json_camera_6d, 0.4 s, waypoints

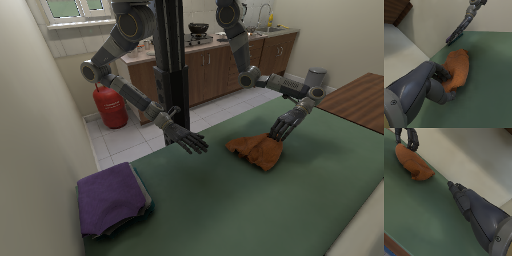R -5 99 747, 38 88 29, 65 -3 -76, 30, tips 56 104 74, 26 143 97, 5 153 102, -17 145 97, -40 123 85. L 372 36 779, -31 87 39, 77 -1 64, 36, tips 15 -21 124, 21 -73 126, 4 -73 125, -13 -73 122, -28 -75 109. Base. Camera 1354, -2 -79 -61
{"right": {"position": [-0.005, 0.099, 0.747], "rotation": [0.657, -0.472, 0.588, 0.652, -0.035, -0.757], "gripper": 0.030, "thumb": [0.056, 0.104, 0.074], "index": [0.026, 0.143, 0.097], "middle": [0.005, 0.153, 0.102], "ring": [-0.017, 0.145, 0.097], "little": [-0.040, 0.123, 0.085]}, "left": {"position": [0.372, 0.036, 0.779], "rotation": [-0.552, -0.500, 0.667, 0.772, -0.005, 0.635], "gripper": 0.036, "thumb": [0.015, -0.021, 0.124], "index": [0.021, -0.073, 0.126], "middle": [0.004, -0.073, 0.125], "ring": [-0.013, -0.073, 0.122], "little": [-0.028, -0.075, 0.109]}, "base": [0.000, 0.000, 0.000]}

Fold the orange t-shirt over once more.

{"right": {"position": [-0.005, 0.099, 0.747], "rotation": [0.657, -0.472, 0.588, 0.652, -0.035, -0.757], "gripper": 0.029, "thumb": [0.055, 0.104, 0.075], "index": [0.026, 0.143, 0.096], "middle": [0.004, 0.153, 0.102], "ring": [-0.017, 0.145, 0.097], "little": [-0.040, 0.123, 0.085]}, "left": {"position": [0.386, -0.014, 0.733], "rotation": [-0.731, -0.414, 0.543, 0.672, -0.297, 0.678], "gripper": 0.044, "thumb": [0.015, -0.017, 0.124], "index": [0.021, -0.077, 0.126], "middle": [0.004, -0.076, 0.125], "ring": [-0.013, -0.077, 0.122], "little": [-0.028, -0.079, 0.109]}, "base": [0.000, 0.000, 0.000]}
